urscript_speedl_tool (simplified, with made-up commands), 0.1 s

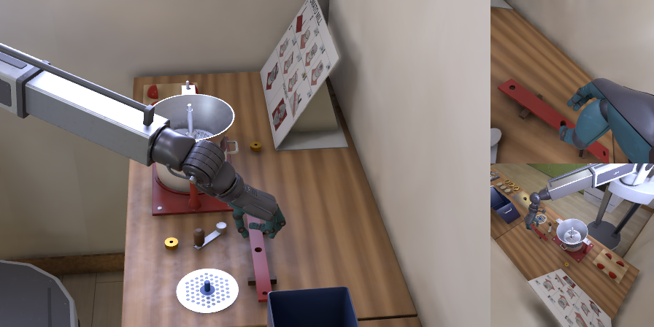R 25 1076 1261, 0 100 1, 100 0 10, 40, tips 15 20 122, 24 75 123, 7 75 123, -9 32 79, -18 32 70. Base. Camera 1142, 0 58 81, 100 0 0

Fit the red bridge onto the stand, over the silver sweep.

speedl(in_tool([-0.027, -0.001, 0.038, 0.00, 0.00, 0.00]), a=5)
rq_move(145)
set_thumb([0.000, 0.000, 0.000])
set_index([0.000, 0.000, 0.000])
set_middle([0.000, 0.000, 0.000])
set_ring([0.000, 0.000, 0.000])
set_little([0.000, 0.000, 0.000])
set_base([0.000, 0.000, 0.00])
